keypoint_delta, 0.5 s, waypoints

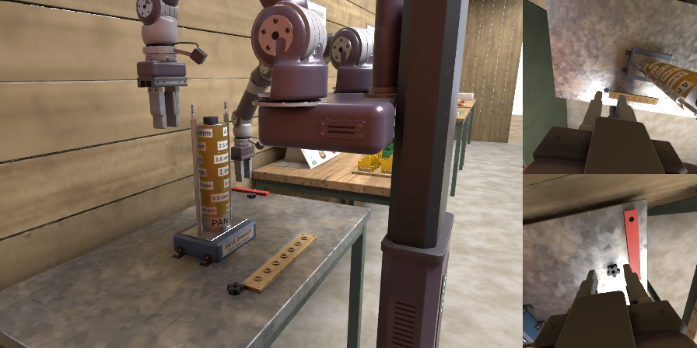R -74 368 1419, 0 100 0, 50 0 86, 48. L -203 88 811, 0 100 0, 51 0 86, 28. Base. Camera 1210, 0 24 97, 100 2 0

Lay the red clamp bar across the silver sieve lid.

R500500500 L499500465502500497503500497 B516472497
